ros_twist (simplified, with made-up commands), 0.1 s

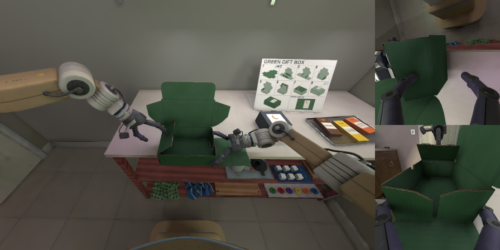R 446 -99 832, 1 97 -26, 100 -1 0, 126, tips 0 -90 135, 0 83 139. L 452 139 900, 6 -51 -86, 7 86 -50, 92, tips 0 57 146, 0 -51 147. Base. Head 0 45. Camera 109 0 1313, 70 0 -71, 0 -100 0

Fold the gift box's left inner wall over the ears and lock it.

right_twist: {linear: {x: 0.000, y: 0.000, z: 0.000}, angular: {x: 0.00, y: 0.00, z: 0.00}}
right_gripper: {position: 0.126}
right_thumb: {thumb_x: 0.000, thumb_y: 0.000, thumb_z: 0.000}
right_index: {index_x: 0.000, index_y: 0.000, index_z: 0.000}
left_twist: {linear: {x: -0.005, y: -0.086, z: -0.079}, angular: {x: 0.58, y: -0.03, z: 0.04}}
left_gripper: {position: 0.078}
left_thumb: {thumb_x: 0.000, thumb_y: -0.027, thumb_z: 0.000}
left_index: {index_x: 0.000, index_y: 0.047, index_z: -0.001}
cmd_vel: {linear: {x: 0.000, y: 0.000}, angular: {z: 0.00}}
head: {pan: 0.00, tilt: 0.00}
